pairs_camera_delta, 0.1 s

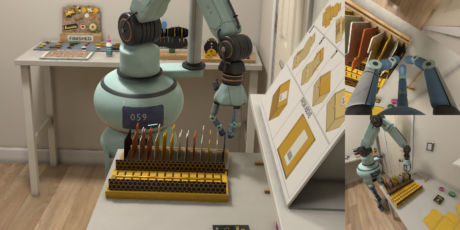R 163 49 1651, -5 94 33, 99 8 -8, 14, tips 0 -15 147, 13 8 147, -13 8 147. Base. Camera 689, 1 -94 -33

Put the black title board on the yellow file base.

position x=-1 y=+9 z=+3 rotation rx=-0.1 ry=+0.0 rz=+0.0 grip=+1 index index_x=+0 index_y=+0 index_z=+0 middle middle_x=+0 middle_y=+0 middle_z=+0
